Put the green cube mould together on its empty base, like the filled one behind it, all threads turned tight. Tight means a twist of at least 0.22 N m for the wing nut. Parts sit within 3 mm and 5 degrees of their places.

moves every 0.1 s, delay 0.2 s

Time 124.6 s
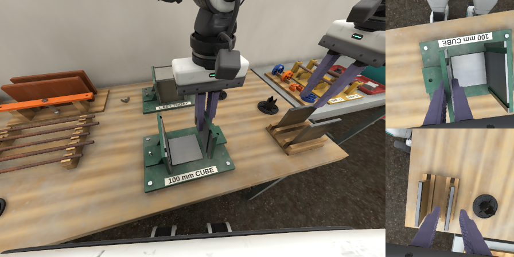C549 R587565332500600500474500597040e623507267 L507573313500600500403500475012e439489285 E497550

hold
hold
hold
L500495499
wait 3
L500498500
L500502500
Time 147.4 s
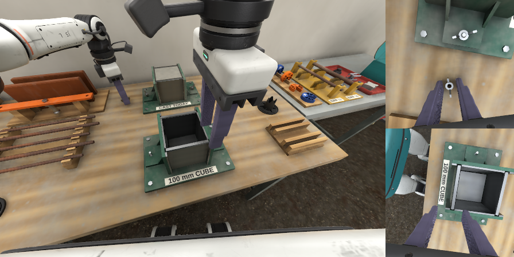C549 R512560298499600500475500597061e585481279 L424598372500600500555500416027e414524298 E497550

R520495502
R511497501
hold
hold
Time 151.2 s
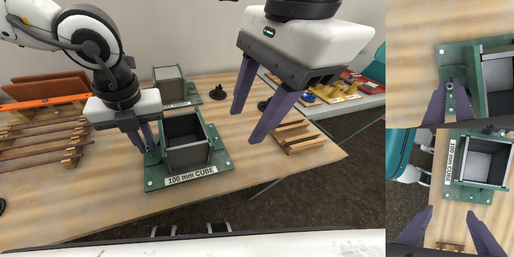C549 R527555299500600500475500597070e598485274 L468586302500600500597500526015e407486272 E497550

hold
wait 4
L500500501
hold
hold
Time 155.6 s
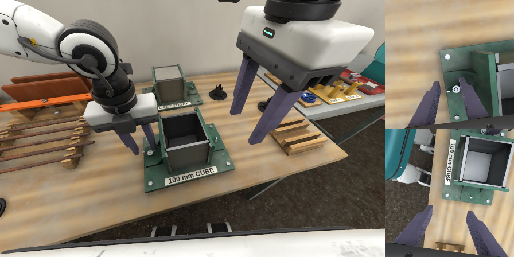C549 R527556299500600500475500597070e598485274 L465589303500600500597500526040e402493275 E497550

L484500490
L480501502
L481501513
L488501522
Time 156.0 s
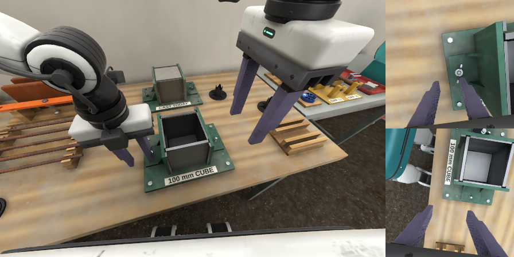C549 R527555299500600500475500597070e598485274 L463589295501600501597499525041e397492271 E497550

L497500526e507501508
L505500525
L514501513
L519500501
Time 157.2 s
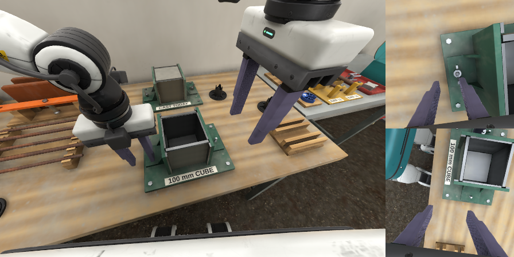C549 R527556299500600500475500597070e598485274 L464589296501600501597499525041e399492272 E497550

L492501524
L499501527e511500510
L508500524
L517500508
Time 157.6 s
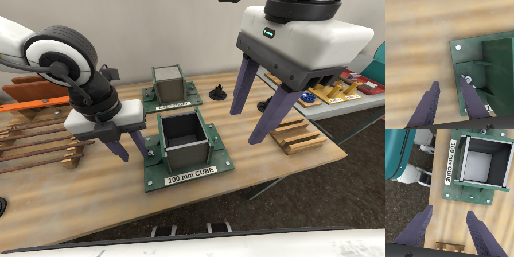C549 R527555299500600500475500597070e597485275 L458590301501600499597499524040e394496272 E497550

L520499496
L518500485
L510500478
L501500474
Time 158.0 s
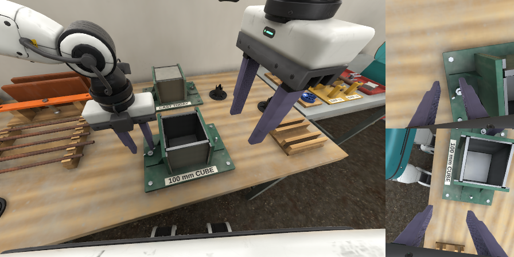C549 R527555299500600500475500597070e598485274 L464590305500600499597500525040e401494276 E497550

L491500479
L484501490
L481501502
L481501513
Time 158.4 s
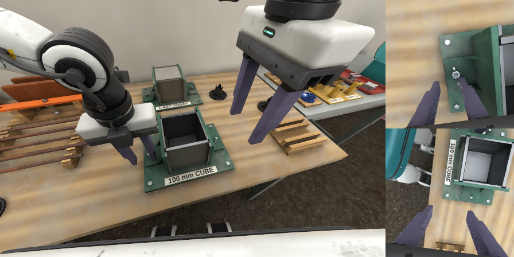C549 R527555299500600500475500597070e597485274 L465590296500600501597500526041e400492273 E497550

L487500522
L496500526
L502500527e513498511
L513501515e519495512
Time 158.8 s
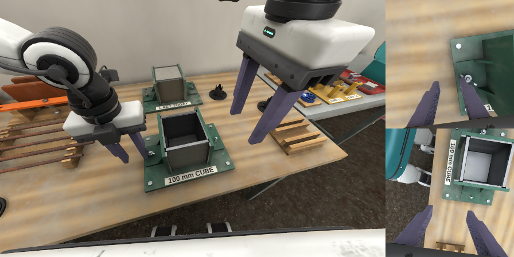C549 R527555299500600500475500597070e597485274 L459590299502600499597499525042e394495271 E497550

L519500502
L520500491
L514500481
L506500474
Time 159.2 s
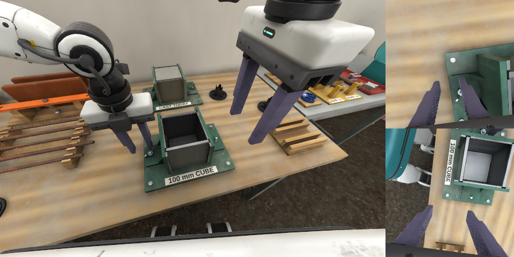C549 R527555299500600500475500597070e598485274 L463590306500600499597500525039e401494276 E497550

L502501483
L504502506
L506504516
L505506510
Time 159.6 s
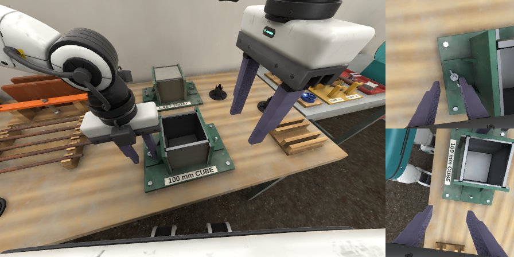C549 R527555299500600500475500597070e598485274 L466590298500600501597500526040e402492275 E497550

L503505503
hold
hold
hold
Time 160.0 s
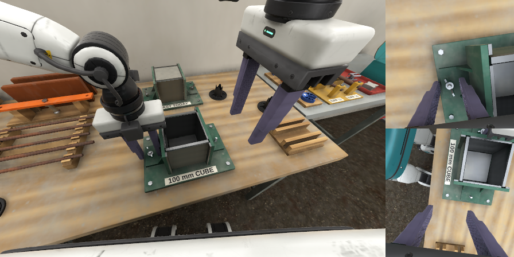C549 R527555299500600500475500597070e598485274 L468592302500600500597500525040e405493278 E497550

L499500500500500500460
hold
L500500500
hold
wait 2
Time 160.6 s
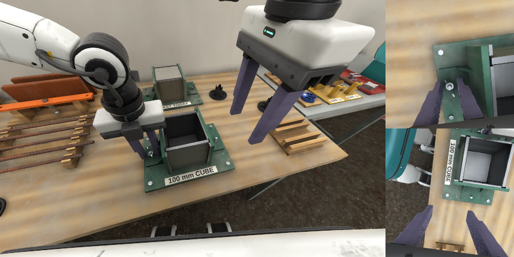C549 R527555299500600500475500597070e598485274 L468592302500600500597500526020e404493278 E497550

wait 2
L501500500500509500500
L501500500500526500500
L501500500500538500500e494509504
L500500500500542499500
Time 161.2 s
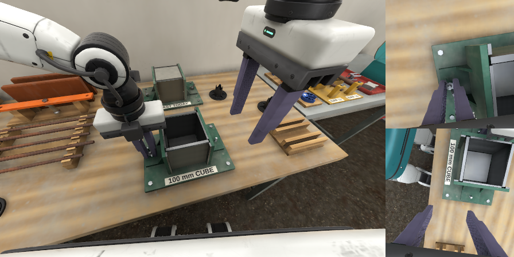C549 R527555299500600500475500597070e598485274 L468592302500600500598500521014e404494278 E497550

L500500500500542499500
L500500500500542500500
L500500500500533500500e498506503
L500500501500517500500
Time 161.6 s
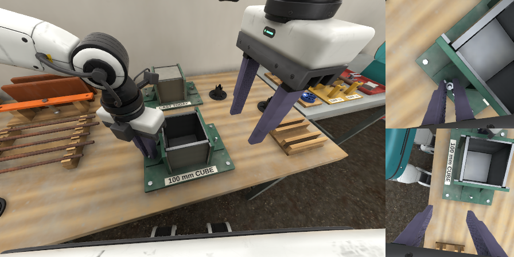C549 R527555299500600500475500597070e598485274 L468592302500600500593500463015e401499280 E497550

L500500501500507500500
hold
hold
L500500501500502500513
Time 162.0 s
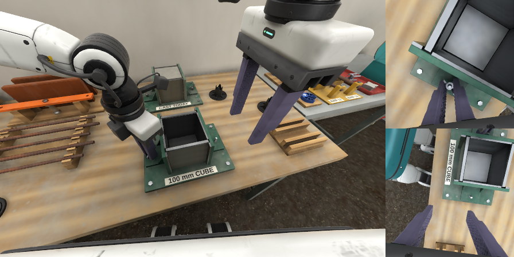C549 R527556299500600500475500597070e598485274 L468593302500600500579500439015e401500281 E497550

hold
hold
hold
hold
L500500499
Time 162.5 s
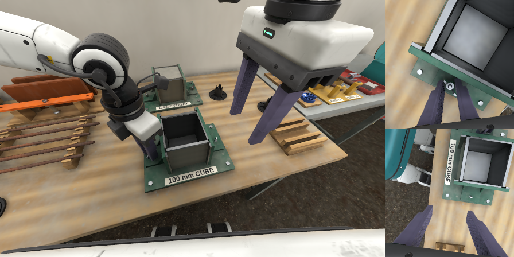C549 R527556299500600500475500597070e598485274 L468592303500600500578500438028e401500281 E497550

L500498499
L500494500
L500486500
L500477500
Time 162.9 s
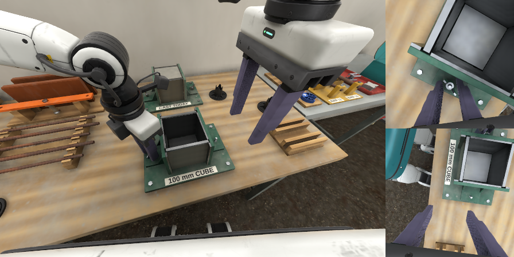C549 R527556299500600500475500597070e598485274 L468592302500600500578500437028e400500281 E497550

L500468500
L500461500
L500457500
L500456499e502485487
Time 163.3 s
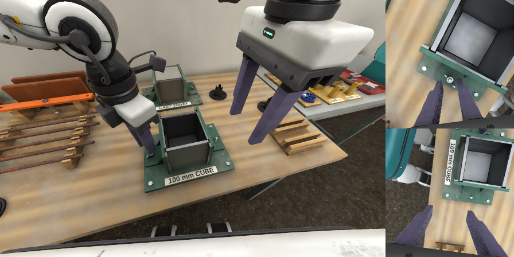C549 R527556299500600500475500597070e598485274 L468580302500600500578500437028e399497277 E497550

L500459500
L500465500
L500475500
L500484500
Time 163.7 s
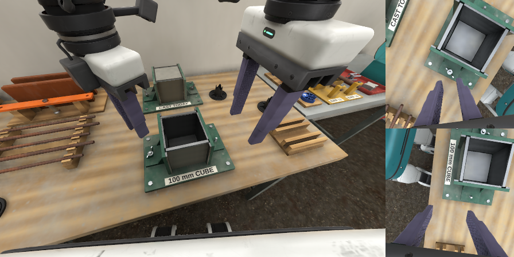C549 R527555299500600500475500597070e598485274 L468562303501600500578500437028e399492272 E497550

L501491500
hold
L500500500
hold
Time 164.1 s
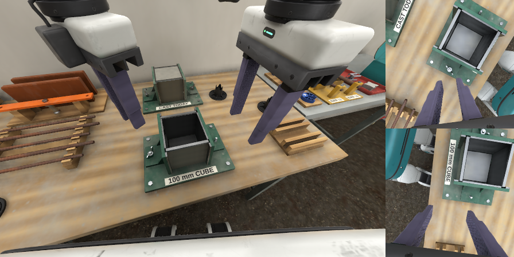C549 R527555299500600500475500597070e598485274 L468555302500600500578500437028e400490271 E497550

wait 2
L500500500 B500500501
B500500508
B500500523
B500500539
R499500500 L499500500 B500500552
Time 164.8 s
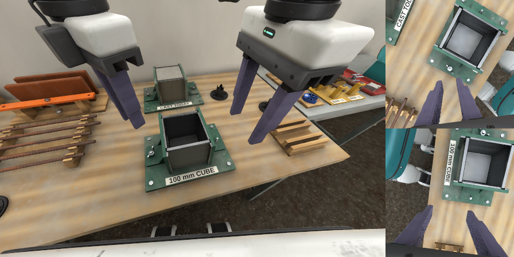C549 R527555299500600500475500597070e598485273 L468556302500600500578500437028e400490271 E497550

R499500500 B500500561
L499500499 B500500567
B500500568
B500500565
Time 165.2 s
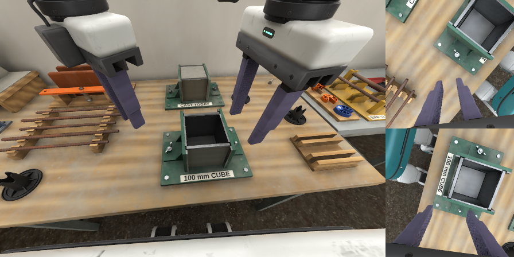C549 R526555299500600500475500597070e599485272 L468556302500600500578500437028e401490273 E497550

B500500557
B500500546
B500500532
L501500501 B500500515
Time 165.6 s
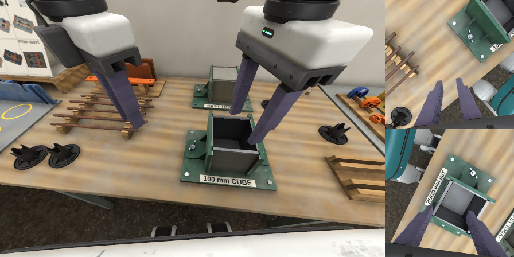C549 R527555299500600500475500597070e598485273 L468556302500600500578500437028e401490272 E497550

R501500500
hold
hold
L500500500
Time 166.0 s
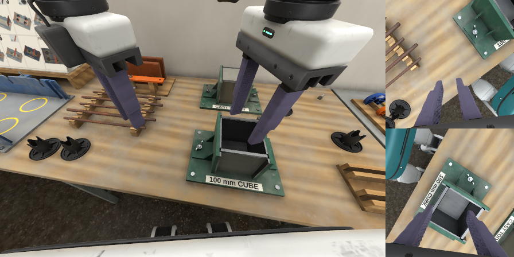C549 R527555299500600500475500597070e597485274 L468556302500600500578500437028e400490270 E497550

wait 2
E496500
E476500
E446500
E418500
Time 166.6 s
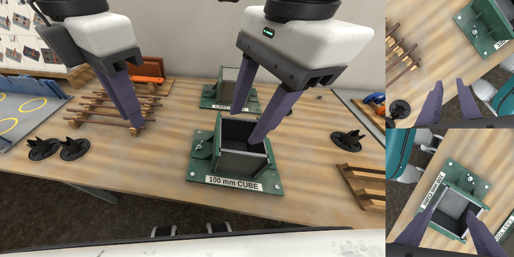C549 R526555299500600500475500597070e597485275 L468556302500600500578500437028e400490270 E497550

E407500
E419500
E448500
hold
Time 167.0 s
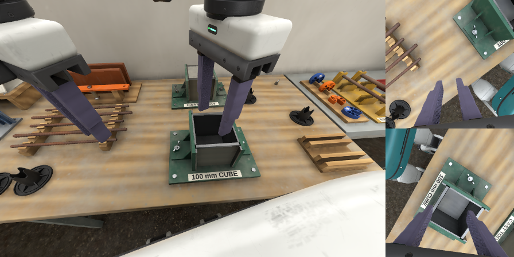C549 R507555304500600500448500586070e582485300 L450556291500600500592500462028e394490241 E480550

hold
hold
hold
hold
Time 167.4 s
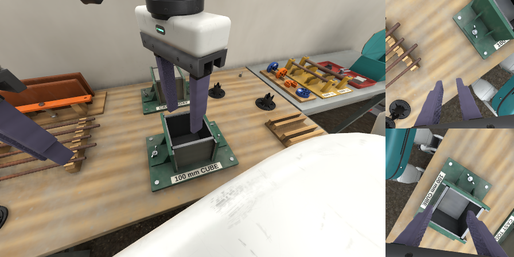C549 R495555304500600500434500575070e569485314 L441556281500600500598500479028e395490222 E470550

hold
R503500504500500500464
R506501510501500499500
R511502520502499498500
R516503529503499498500
R521504538504499497500
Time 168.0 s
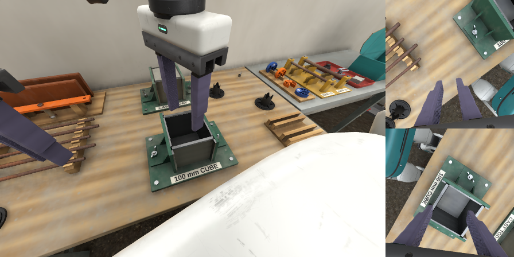C549 R496556306500600501434500575065e570485315 L441556281500600500598500479028e395490221 E470550

R525504544505498496500e516510503
R526504546505498496500e516510502
R527504546505498496500e515511503
R527504547505498496500e513512504
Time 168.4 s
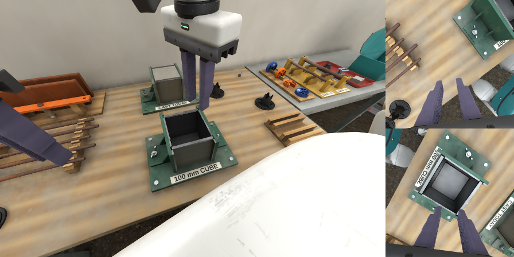C549 R505557322505600506432499573034e577490317 L441556281500600500598500479028e395490221 E470550

R526504547505498496500e511511503
R526504547505498495500
R526504547506498495500
R527504547506499496500
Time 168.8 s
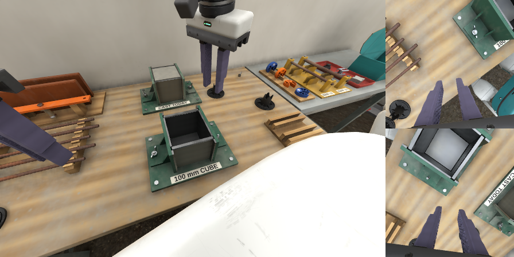C549 R516559342510599512430498571034e583495318 L441556281500600500598500479028e395490221 E470550

R527503546505499496500
R526503546505498495500e503505502
R526504547505498495500e501504502
R526503547506498496500e501510506
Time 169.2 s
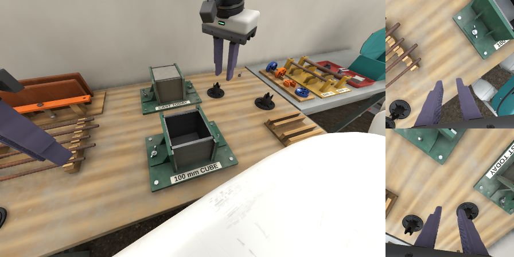C549 R528561362516597519428498570034e586501320 L441555281500600500598500479028e395490221 E470550

R526504547506498496500e501514508
R526504547505498495500
R525503547505498495500e495512509
R524502547506498496500e495513509
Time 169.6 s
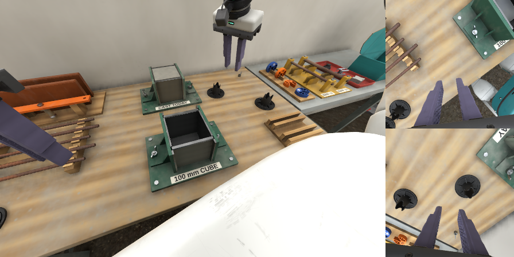C549 R539563383521594526426498567034e587505322 L441555281500600500598500479028e395490221 E470550

R525503547505498496500
R525505547505498496500
R524507546506498495500e489514511
R524512545506498495500
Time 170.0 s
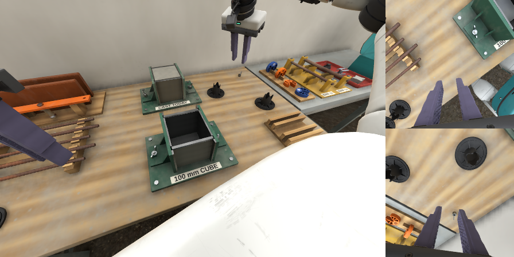C549 R551564403527591532424499565034e584509326 L441555281500600500598500479028e395490221 E470550

R522517543505498496500
R518522537504499497500
R514527530504499497500
R509531522
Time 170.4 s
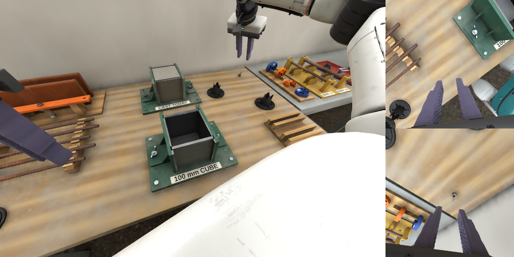C549 R562570422532587539423500563034e578516331 L441555281500600500598500479028e395490221 E470550

R505530514502499499500
R501523507
R500515502
R500507500
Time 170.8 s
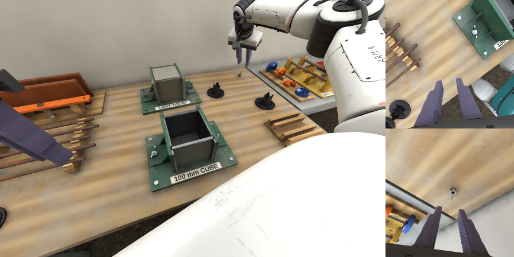C549 R567582432534584541422501563034e573523335 L441555281500600500598500479028e395490221 E470550

hold
hold
R499500500
hold
R499500500
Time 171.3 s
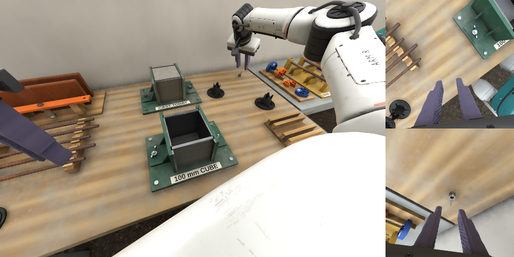C549 R567586433534584542422500562034e573525335 L441555281500600500598500479028e395490221 E470550

R498500500
hold
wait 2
R501505500500500500493
R501511500
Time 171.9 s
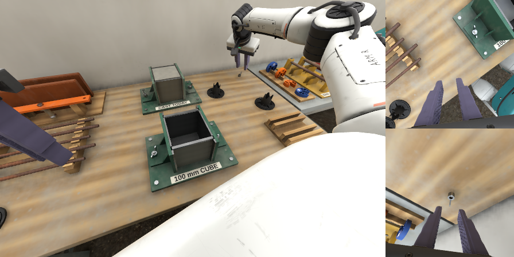C549 R567586433534584542422500562034e573525335 L441555281500600500598500479028e395490221 E470550

R501518500
R501520500
R501518500
R500512500
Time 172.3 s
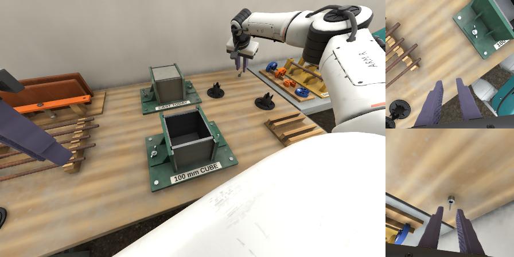C549 R567591433534584542422500563027e573526335 L441555281500600500598500479028e395490221 E470550

R500506500
hold
hold
R500500500500500500473
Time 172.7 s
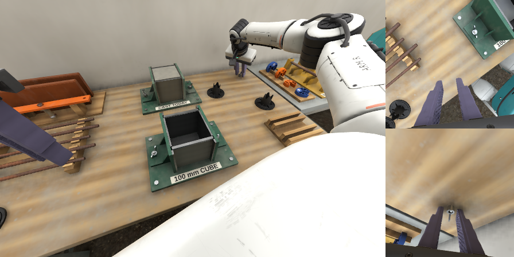C549 R567596433534584542422500563027e573529336 L441555281500600500598500479028e395490221 E470550

hold
hold
hold
hold
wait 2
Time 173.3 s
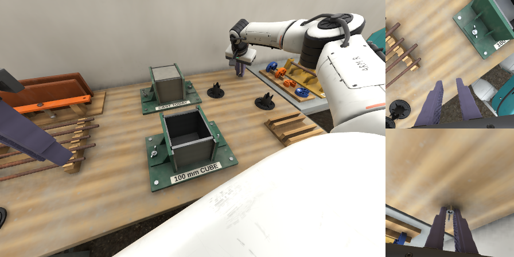C549 R567596433534584542422500563015e573529336 L441555281500600500598500479028e395490221 E470550

hold
R500494500
R500487500
R500475500
R499466498500501501500
R494461488499506504500
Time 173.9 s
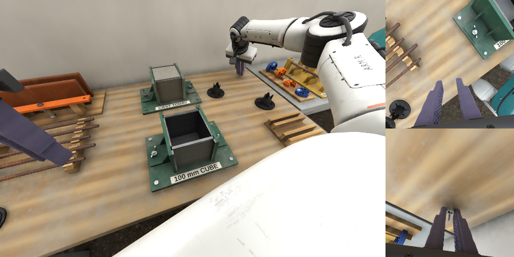C549 R567594433534584542422500562015e573528335 L441555281500600500598500479028e395490221 E470550

R490462475498512506500
R486470462498519508500
R482481453497524510500
R480491448496527511500e508486494
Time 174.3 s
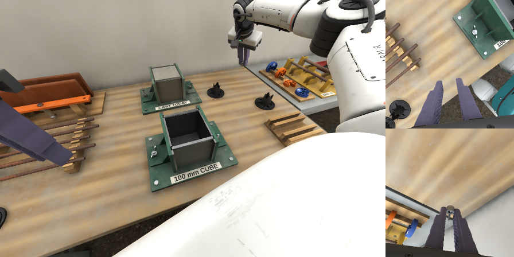C549 R565578427533586539428497569015e575521333 L441555281500600500598500479028e395490221 E470550

R479497446495529510500
R479501445494529509500
R478503445494530508500
R478502445494530506500
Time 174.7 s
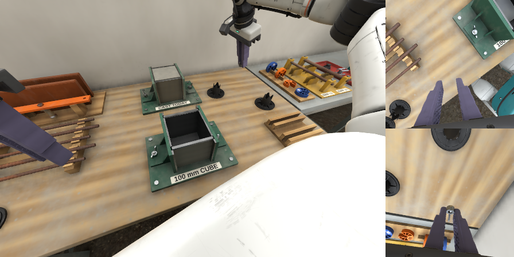C549 R557572406532592522460492591015e580515330 L441556281500600500598500479028e395490221 E470550

R478502444494530504500
R478502444494531503500
R478501445494531502500
R478501445493530500500e500496498
